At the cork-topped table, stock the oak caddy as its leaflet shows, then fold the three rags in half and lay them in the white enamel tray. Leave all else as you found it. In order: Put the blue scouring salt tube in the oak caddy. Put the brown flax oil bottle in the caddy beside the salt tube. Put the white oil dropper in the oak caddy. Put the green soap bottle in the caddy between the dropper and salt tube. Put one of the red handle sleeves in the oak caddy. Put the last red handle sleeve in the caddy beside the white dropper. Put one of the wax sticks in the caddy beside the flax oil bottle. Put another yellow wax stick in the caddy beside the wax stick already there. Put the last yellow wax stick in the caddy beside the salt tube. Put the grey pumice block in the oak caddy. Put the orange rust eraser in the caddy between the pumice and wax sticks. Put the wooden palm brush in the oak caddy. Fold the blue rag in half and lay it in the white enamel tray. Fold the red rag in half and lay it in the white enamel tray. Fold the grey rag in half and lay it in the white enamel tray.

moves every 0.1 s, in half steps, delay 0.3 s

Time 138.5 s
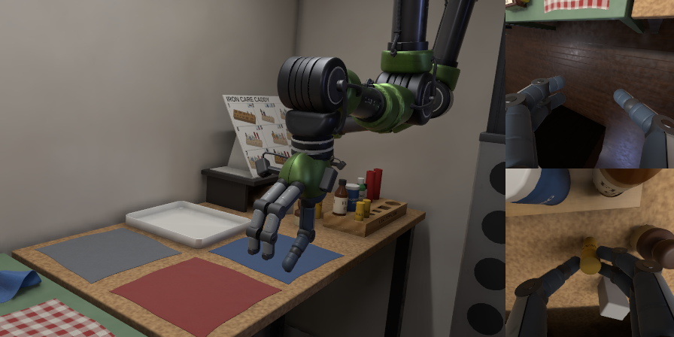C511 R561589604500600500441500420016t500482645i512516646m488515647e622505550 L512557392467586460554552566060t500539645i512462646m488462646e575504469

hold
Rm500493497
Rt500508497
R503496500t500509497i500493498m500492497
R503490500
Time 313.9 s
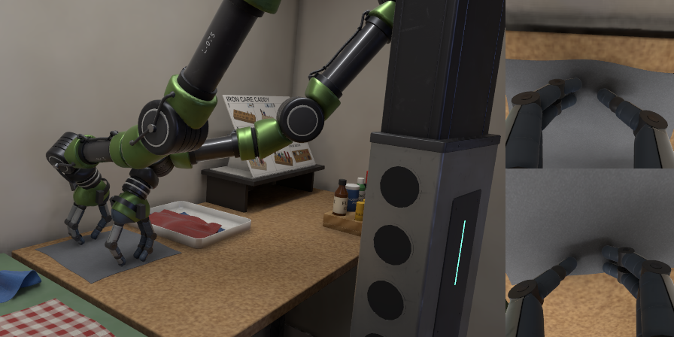C511 R437603491501600501565498576030t500476645i512523646m488523646e530520507 L401604522489599505564504576013t500513641i512485644m488481644e465524459

Rt500512496i500491498m500491498 L501504501t500509505i500494503
R503504500t500519493i500486496m500486496 L503506500499500501500t500505502
R503506500i500488496m500486496 Lt500500501i500503499m500499501
Rt500511496i500491497m500488496 Lt500495498i500508497m500504499
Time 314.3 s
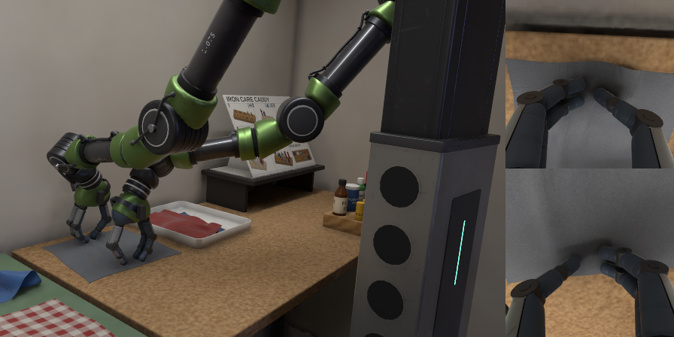C511 R437604492502600502565497576021t500481644i512519645m488519645e530520507 L402604522489599505564503576013t500515643i512483646m488486645e465523459

R503506500i500493498m500492497 Lt500489496i500512496m500508498
Rm500492498 L501506499t500485493i500513495m500512496
R503506500t500507498i500493498m500492498 Lt500488494i500511496m500512496
Ri500492498 Lt500490496i500509497m500512497
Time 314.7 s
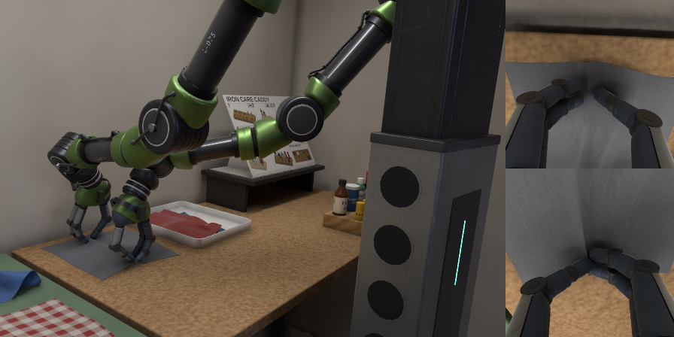C511 R437604492502600502565497576000t500495639i512508642m488509643e529519507 L402604522488599504564504576009t500512643i512487645m488486644e465523459

Rt500508497m500491497 L504504501499500501500
Rt500508497i500492498m500490497 L504506501
Rt500509496 Lt500489495i500510496m500513496
Ri500491497m500489496
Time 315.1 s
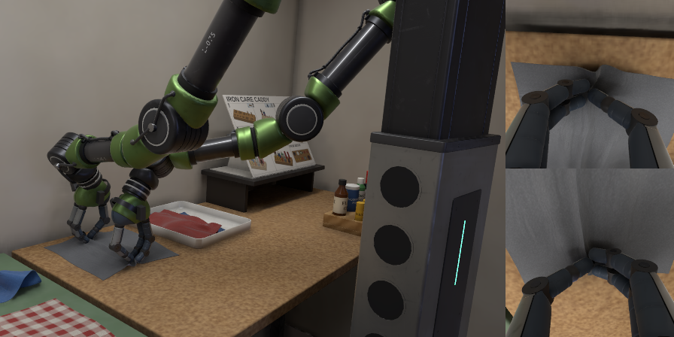C511 R437604492502600502565497576000t500495640i512507643m488509643e529519507 L401604522488599504564505576000t500506641i512491644m488489644e465523459

R503506500
Rt500510496 Li500511496
L504506501
hold
R504506501t500510495i500491496m500488496 Lt500488494
Ri500490496 Lm500513495
hold
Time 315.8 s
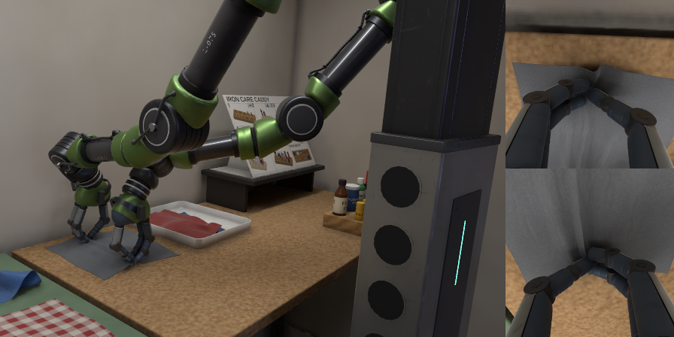C511 R437604492502600502565497576000t500496641i512506643m488509644e529519507 L401604522487599503564506576000t500506642i512492644m488489645e465523460

hold
R506502500t500511495 L504502501
R506496500m500488495 L506496503
R508484500499500501500m500487495 L507484501503500500500
R510470502497498503500 L510468502
R514452503494498506500t500511494i500492497 L513450502504500499500i500511495m500511496
R516438504494498506500i500492497m500488495 L516436504504500499500t500495498i500505498m500507498
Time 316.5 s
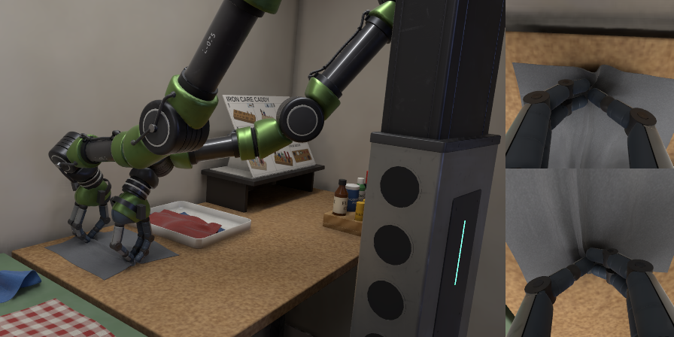C511 R437603492502600502565497576000t500496641i512504643m488507644e530520507 L402603522487599503564506576000t500505641i512492644m488491644e466524459

R520430506494500506500 L515430507t500501501i500499501m500502500
R520428509496500504500 L517430509503500500500t500500501i500500501m500503500
R520430511496500504500t500512494 L515430510
R517430514496500504500 L517430511
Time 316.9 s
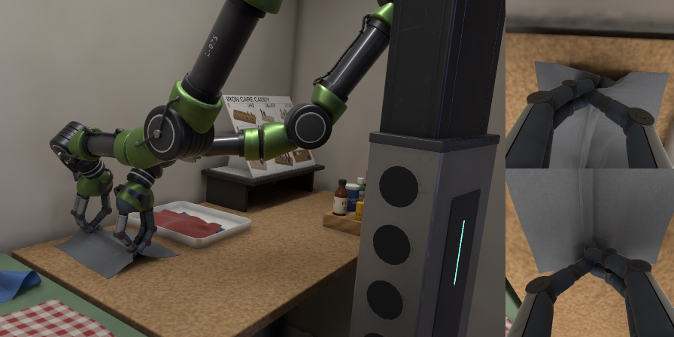C511 R440593493499600499564502577000t500497641i512503643m488506645e537524508 L404593523488599506565503576000t500504641i512495644m488493645e469526457

R518430516494500503500i500492496 L518430513501500499500t500498500m500504499
R518430516494500503500m500488495 L521430513i500502499
R521430516 L521428516t500497499
R521430516497500503500 L521430516i500503499m500504498
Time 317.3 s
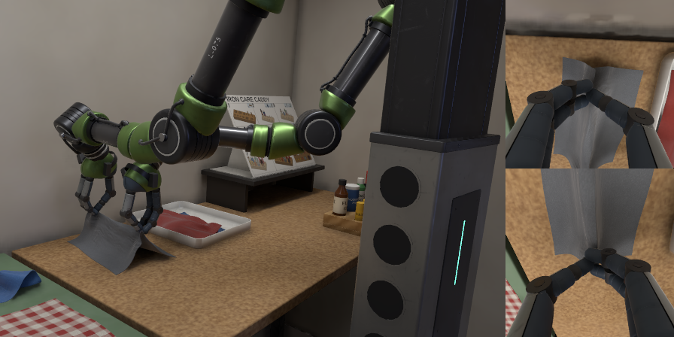C511 R442583495497600497564505577000t500497641i512503643m488507645e542527509 L406583525488599507564503576000t500504642i512495644m488493645e472527457

R522432520496500504500m500487494 L521430519
R525436523 L524434521
R529442530497500503500 L528440529503498500500m500504498
R534450537 L534450537501498501500
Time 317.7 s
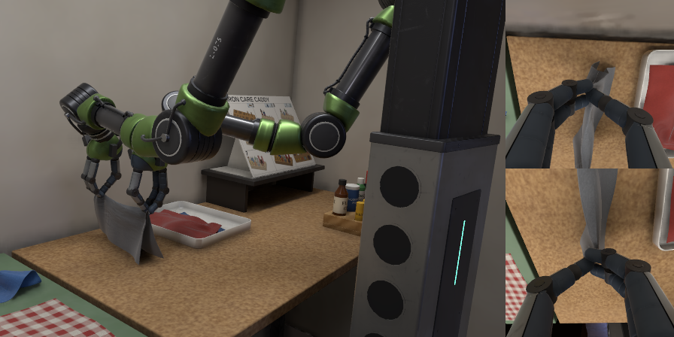C511 R445572497495600494564508576000t500497641i512503643m488506645e545529510 L409572527488599507564502576000t500504642i512495644m488493645e472527457

R539462546500498500500 L538462544
R542474551500498497500 L542474551500500503500
R543484556503498497500 L542484554500498503500
R543492558503498497500 L543492556500498503500
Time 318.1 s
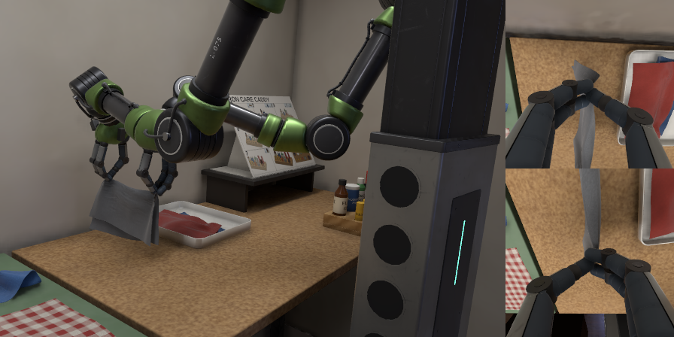C511 R449564503493600493564510576000t500497641i512503643m488506645e548530512 L413564533488599508564502577000t500504642i512496644m488494645e473527460

R543498558504498496500 L543496556500498503500
R545498560504498496500 L543496556
R545498557504498496500 L543496556501498504500
R545498557 L543496556
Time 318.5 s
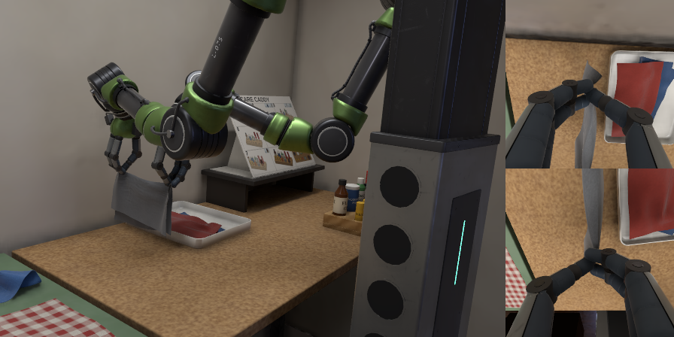C511 R456562512495600494563508577000t500497641i512503643m488506645e552532515 L420562542486599507563503577000t500504642i512496644m488494645e475526464

R539498551503498497500 L539498548
R532498541503498497500 L532498541500500503500
R524498530 L522498528t500496499i500503499m500504499
R517500520 L515498519t500494498i500505498m500505498
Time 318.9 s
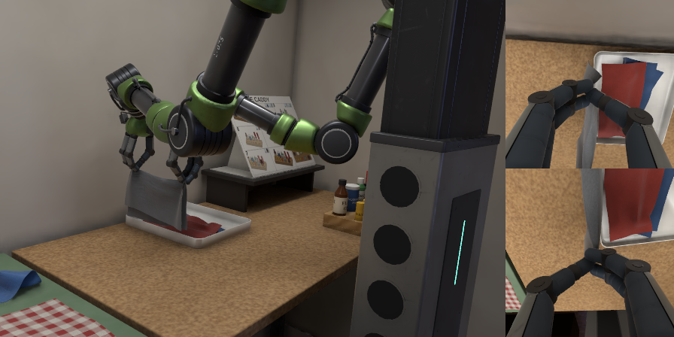C511 R463562522497600496562505578000t500497641i512503643m488506645e556533517 L426561551484598507562504578000t500504642i512496644m488495645e477525467

R510500510501500499500 L508498509t500502503i500501502m500501502
Lt500505503i500497502m500497502
L503498500t500496498i500504498m500505498
Lt500486492i500512494m500512494
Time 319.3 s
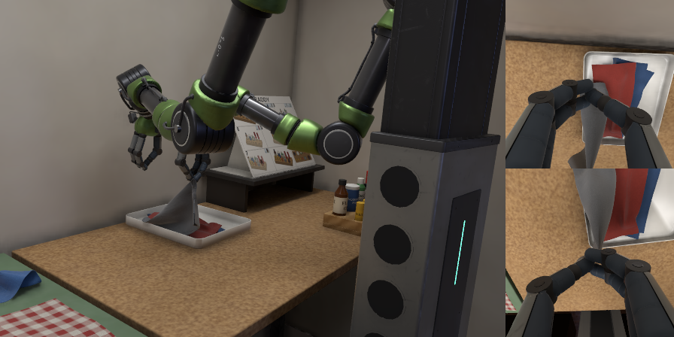C511 R466562526498600497562504578000t500497641i512503643m488506645e557533517 L429561555483598507562505578000t500504644i512495646m488494646e478525470

Lt500482490i500515493m500515493
Lt500488494i500510496m500510496
Lt500495498i500504498m500504498
Lt500502501i500499500m500499500
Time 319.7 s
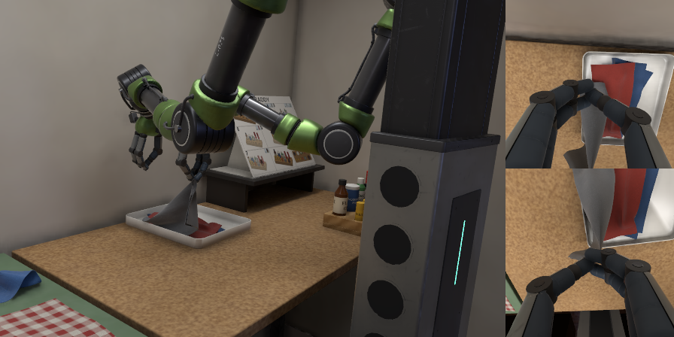C511 R466562526498600497562504578000t500497641i512503643m488506645e557533517 L429561555484598507562505578000t500502642i512497645m488497645e478525470

Lt500503502i500498501m500498501
Lt500502501
hold
hold
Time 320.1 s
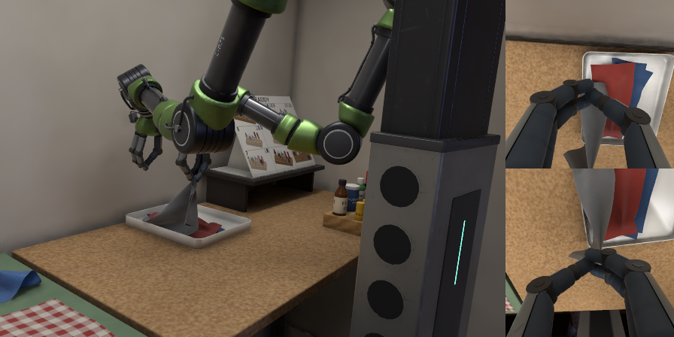C511 R466562526498600497562504578000t500497641i512503643m488506645e557533517 L429561555484598507562505578000t500504644i512495646m488495646e478525470

Li500501500m500501500
hold
hold
L503500497t500503501i500498500m500498500
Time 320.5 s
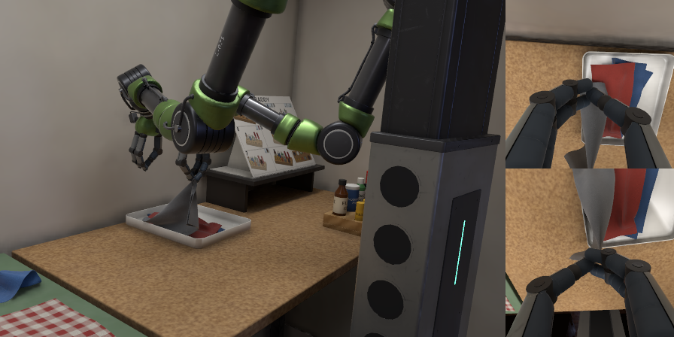C511 R466562526498600497562504578000t500497641i512503643m488506645e557533517 L429561555484598507562505578000t500504644i512495646m488495646e478525470

L503502497499500499500t500505501i500496500m500496500
R501498499499500501500 L506506497497500497500t500515501i500487500m500487500
L507510496496500496500t500506501i500494501m500494501
L510514496494500494500t500511501i500489501m500489501
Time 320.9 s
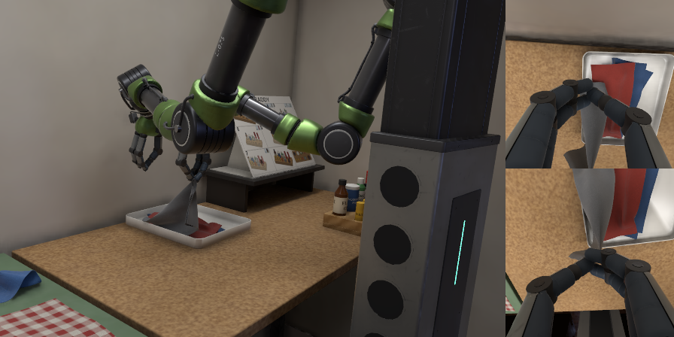C511 R466562526498600497562504578000t500497641i512503643m488506645e557533517 L429562555484598507562505578000t500507645i512494646m488494646e478525469

R503500500499500501500 L511518494493500493500t500504500i500495500m500495500
R503500500497500503500 L511518494493498493500t500512500i500488500m500488500
L513520493492498491500t500503500i500497500m500497500
R503498500497500503500 L514520494492498491500t500509500i500490500m500490500
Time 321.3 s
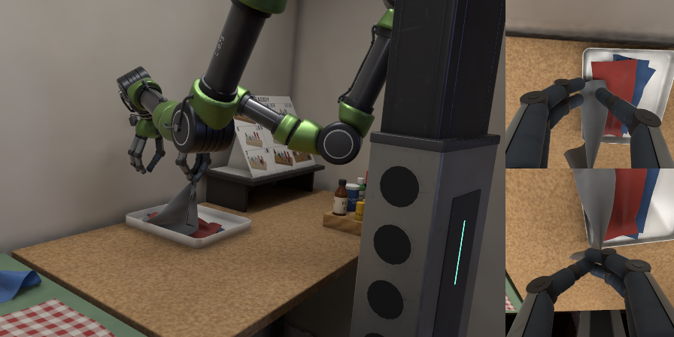C511 R466562526497600496562505578000t500497641i512503643m488506645e557533517 L430564555487599504563505578018t500518646i512483647m488483647e477524470

L514520494492500491500t500504500i500496500m500496500
R503498500497500503500 L513520493494500491500t500511500i500488500m500488500
L513520493494500491500t500503500i500497500m500497500
R501498499497500503500 L513522493492500491500t500510500i500490500m500490500
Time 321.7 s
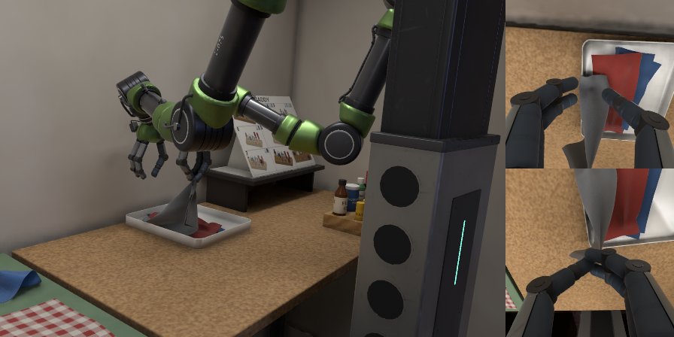C511 R466562526496600495562507578000t500497641i512503643m488506645e558533518 L432567554491600499562506578035t500527646i512474647m488474647e477523471

R501498499 L513520493492500491500t500504500i500496500m500496500
R501498499497500503500 L513520493492500491500t500511500i500489500m500489500
L513520493492500491500t500503500i500496500m500496500
L513522493492498491500t500510500i500490500m500490500
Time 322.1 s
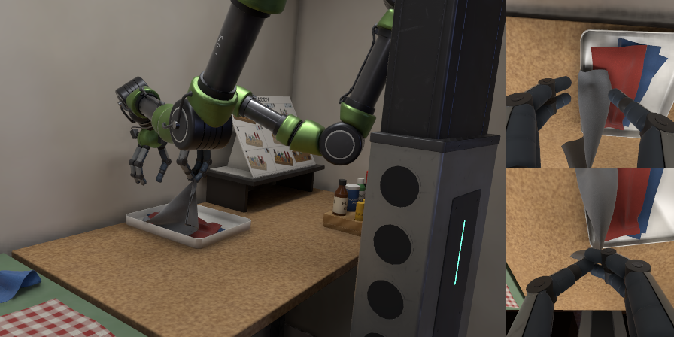C511 R466562526495600493562508578000t500497641i512503643m488506645e558533518 L434571553496600495563506578052t500535646i512466647m488466647e476523472

R503500500499500501500 L513522493492498491500t500504500i500496500m500496500
R503500500497500503500 L511522494493498493500t500510500i500490500m500490500
L513520496494500491500t500504500i500496500m500496500
R501498499497500503500 L513520496494500491500t500509500i500491500m500491500
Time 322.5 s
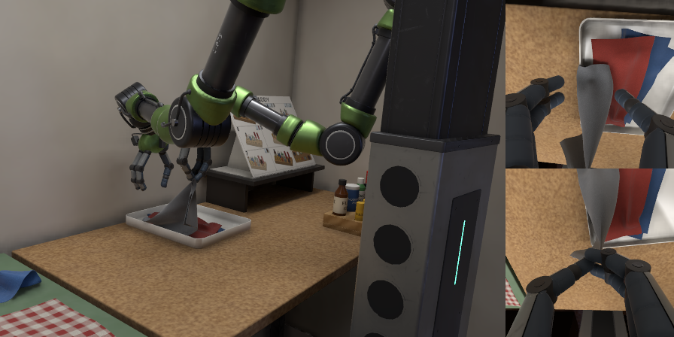C511 R466562526494600492562510578000t500497641i512503643m488506645e559533518 L436575552501600491562507578069t500544646i512458647m488458647e476522473

L514520494492500491500t500505499i500495499m500495499
R501498499497500503500 L513522493492500491500t500507499i500493499m500493499
L513520493492500491500t500504500
R503500500 L510518493493500493500t500503500m500497500
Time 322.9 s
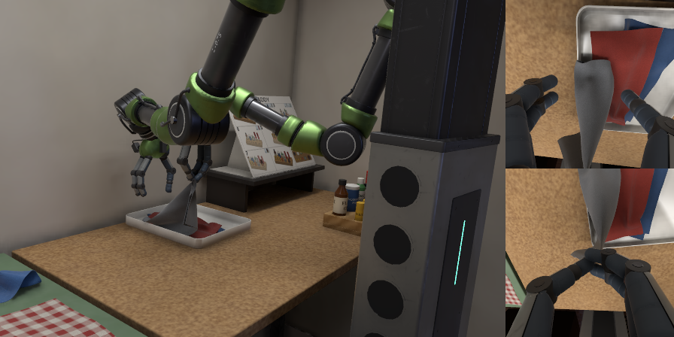C511 R466562526492599491562512578000t500497641i512503643m488506645e559534518 L438578551506599487562506578085t500552646i512450647m488450647e475521475

R503500500499500501500 L509514494494498494500i500498500
L507510496
L506506497
L504502499499500499500
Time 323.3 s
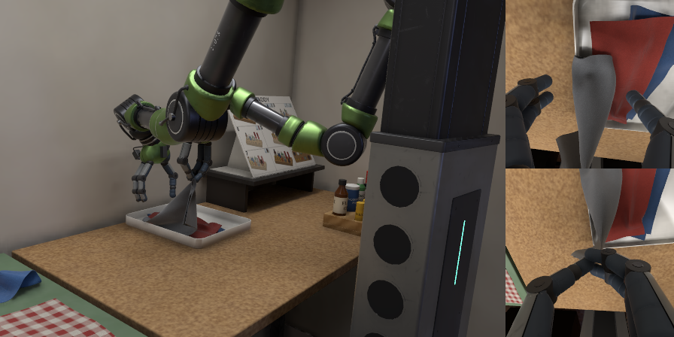C511 R466562527492599490561513578000t500497641i512503643m488506645e560534518 L440582550511598482563507578093t500556645i512446646m488445646e474519476

hold
hold
hold
hold
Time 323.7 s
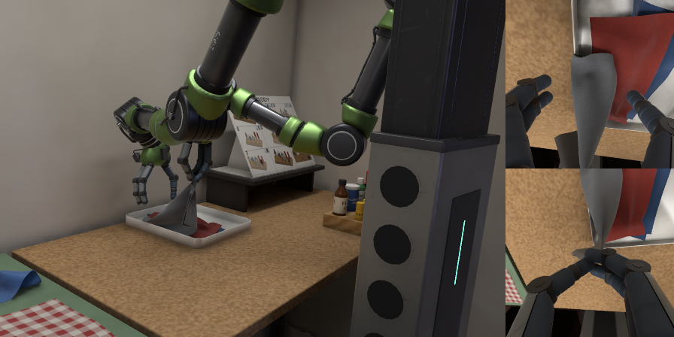C511 R466562527491599489561514578000t500497641i512503643m488506645e560534518 L440583550512598481562507578094t500556645i512445646m488445646e473519477

hold
L501498496
R501498496
hold
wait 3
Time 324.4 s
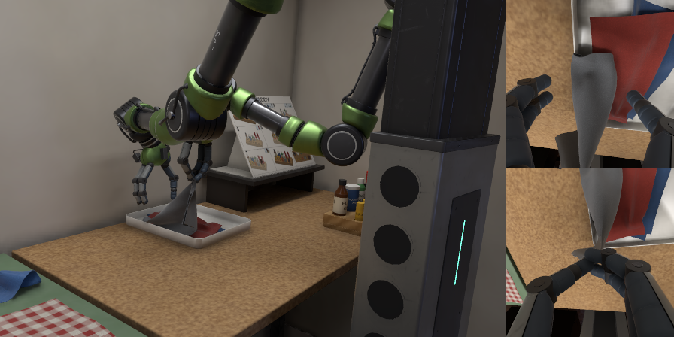C511 R466562526491599489561514578000t500497641i512503643m488506645e560534518 L440583550512598481562507578094t500556645i512445646m488445646e473519476

hold
hold
hold
L503502497t500498500i500502500m500502500
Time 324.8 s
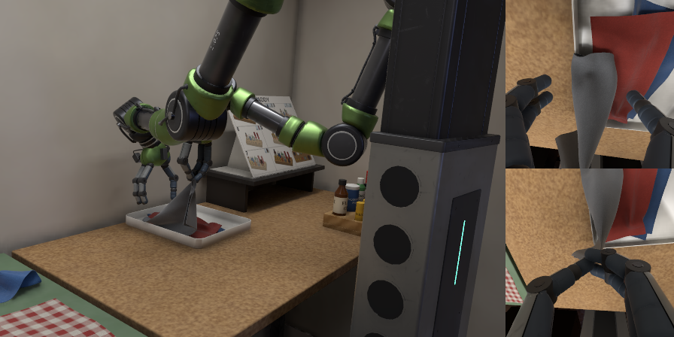C511 R466562526491599489561514578000t500497641i512503643m488506645e560534518 L440583550512598481562507578094t500556645i512445646m488445646e473519476

L503506497t500496500i500504500m500503500
L506514494499500499500t500499500i500501500m500501500
L507522493496502499500
L510532490496502499500
L513540490493502499500
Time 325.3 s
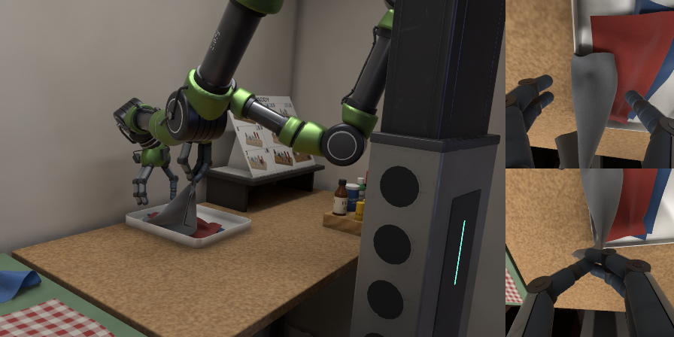C511 R466562526491599489561514578000t500497641i512503643m488506645e560534518 L440584549512597481562507578089t500554645i512447646m488447646e474519476

L513540490
L511536492494502500500t500497500i500503500m500503500
L507526493496500499500t500495500i500504500m500504500
L506516494t500497500i500503500m500503500
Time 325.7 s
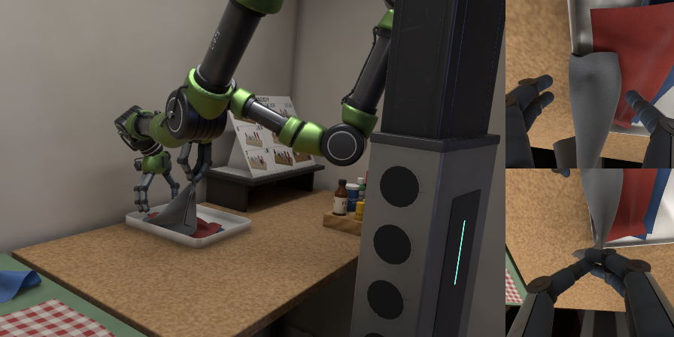C511 R466562526491599489561514578000t500497641i512503643m488506645e560534518 L442590548513597478563509577091t500555645i512447646m488447646e473518477

Lt500494500i500505500m500505500
L503502497500500500500t500501500i500500501m500501500
Lt500501500i500499500m500499500
Lt500499500i500501500m500501500
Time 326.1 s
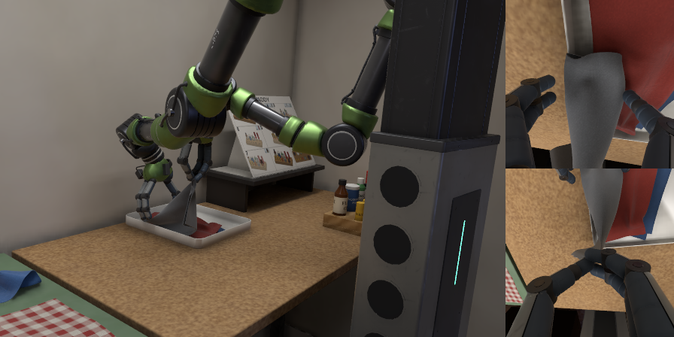C511 R466562526491599489561514578000t500497641i512503643m488506645e560534518 L443594547514596476563510577083t500550645i512450646m488450646e473518478

Lt500498500
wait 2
Lt500498500i500502500m500502500
Lt500491500i500507500m500507500
Lt500497500i500503500m500503500
Lt500490499i500508500m500509500
Lt500499500i500501500m500501500
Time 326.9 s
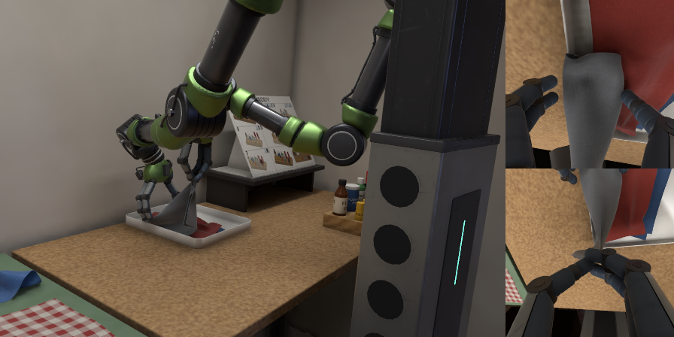C511 R466562526491599489561514578000t500497641i512503643m488506645e560534518 L443594547514596476564510577075t500546645i512454647m488454646e473518478

Lt500495500i500504500m500504500
Lt500490499i500508499m500508499
Lt500487498i500510499m500510499
Lt500482496i500515498m500515498
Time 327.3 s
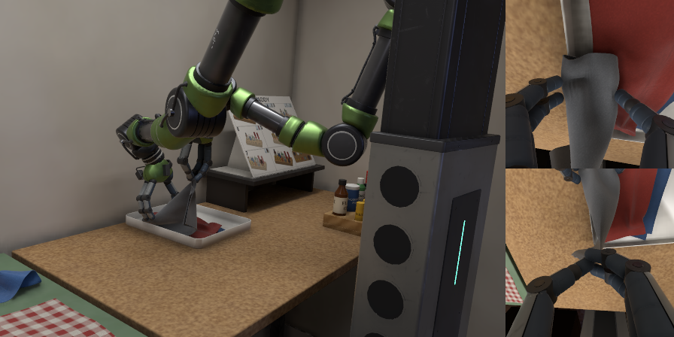C511 R466562526491599489561514578000t500497641i512503643m488506645e560534518 L443594547514596476564510577064t500540645i512459647m488459646e473518478

Lt500488498
Li500508500m500508500
Lt500499502
Li500501501m500501501
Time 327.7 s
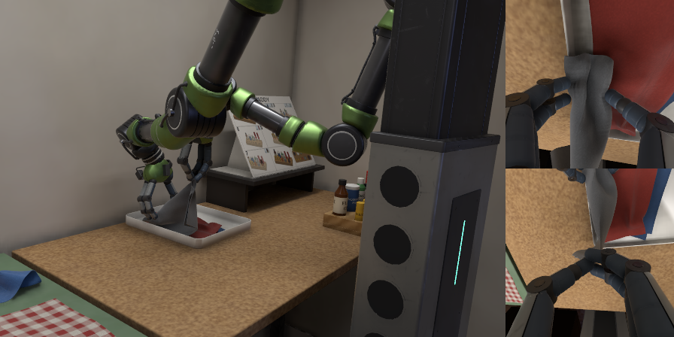C511 R466562526491599489561514578000t500497641i512503643m488506645e560534518 L443594547514596476563510577032t500522642i512473645m488473645e473518478

Lt500505502i500498501m500498501
Lt500508501i500495501m500495501
Lt500509501i500494501m500494501
hold
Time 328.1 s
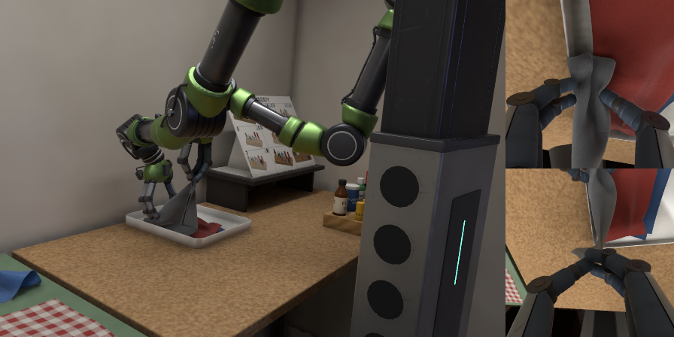C511 R466562526491599489561514578000t500497641i512503643m488506645e560534518 L443594547514596476564510577029t500522644i512476646m488476646e473518478

Li500498500
hold
hold
hold
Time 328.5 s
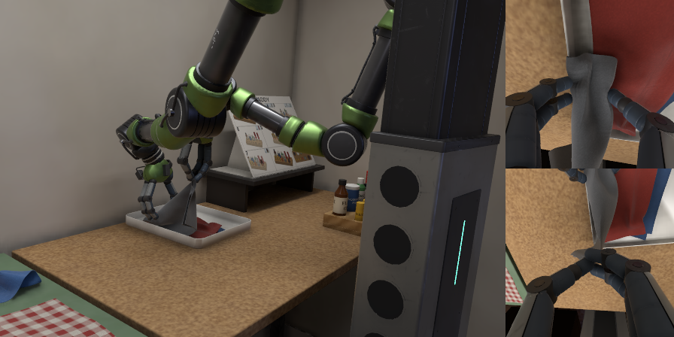C511 R466562526491599489561514578000t500497641i512503643m488506645e560534518 L443594547514596476563510577043t500531645i512470647m488471647e473518478

L500490497501500499500
L497484497503500497500
L494478497506500497500
L494476497t500498500i500502500m500502500
L493480496t500494499i500504499m500505499
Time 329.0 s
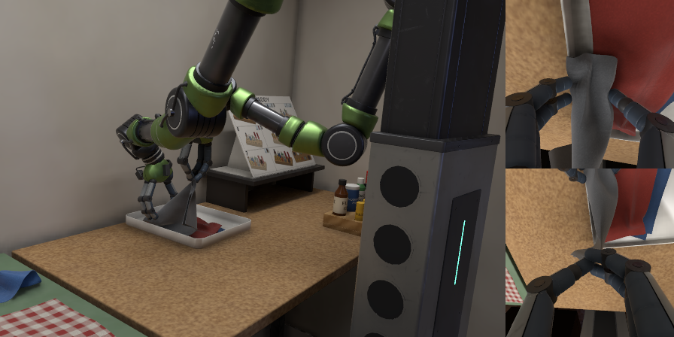C511 R466562526491599489561514578000t500497641i512503643m488506645e560534518 L443593547514596476564510577044t500531645i512470646m488470647e473518478

L494488494499500501500t500498500i500502500m500502500
L497500494494500503500t500496499i500504499m500504499
L499510496491500506500t500501501i500500501m500499501
L503518497491500506500
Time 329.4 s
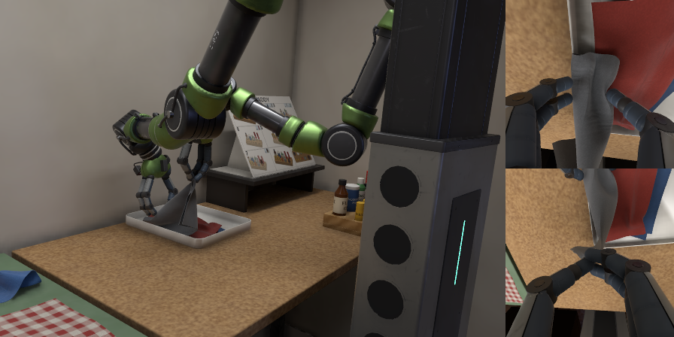C511 R466562526491599489561514578000t500497641i512503643m488506645e560534518 L442590547515596478564508577038t500528645i512473646m488473646e473519477

L504522496493502507500
L506520497494500506500
L504518496
L503510497497500503500
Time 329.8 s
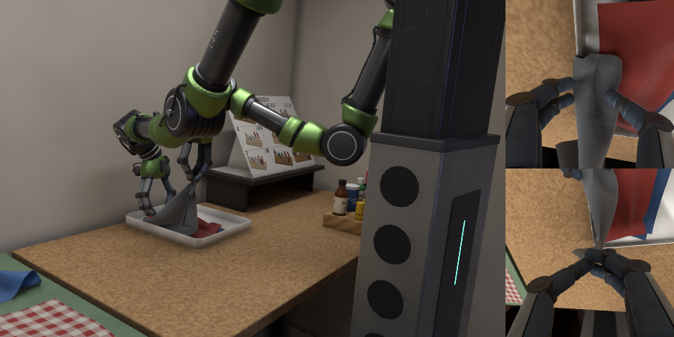C511 R466562526491599489561514578000t500497641i512503643m488506645e560534518 L441592546513596474563512576038t500528646i512473647m488473647e473517478

hold
hold
hold
Lt500499500i500501500m500501500
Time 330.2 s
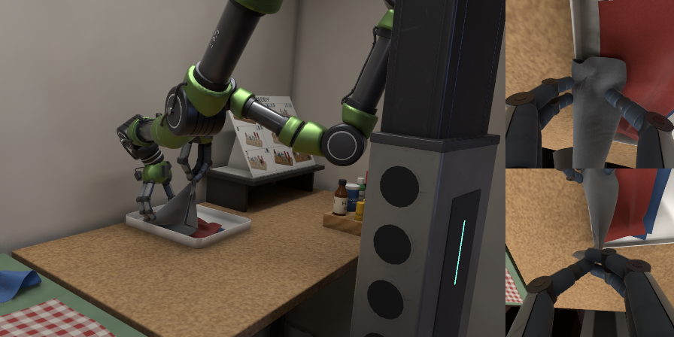C511 R466562526491599489561514578000t500497641i512503643m488506645e560534518 L441595546511595472563516576039t500528646i512473647m488472647e473517479

Lt500495499i500504499m500504499
Lt500492498i500506498m500507498
Lt500492498i500506498m500507498
Lt500494498i500505499m500506499
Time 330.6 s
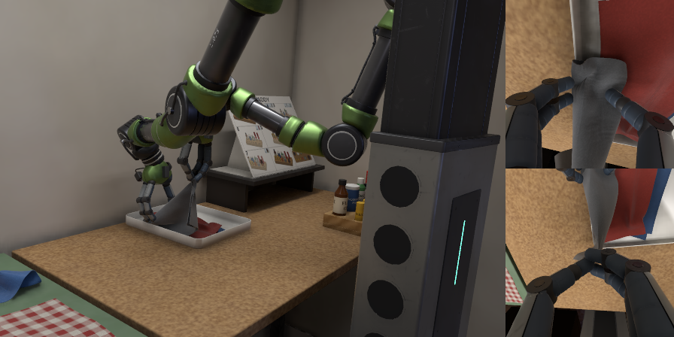C511 R466562526491599489561514578000t500497641i512503643m488506645e560534518 L441595546510595472563516576038t500528646i512473647m488473647e473517479

Lt500495499i500505500m500504500
Lt500496499i500505500m500504500
Lt500495499i500505499m500505499
Lt500494499i500506499m500506499
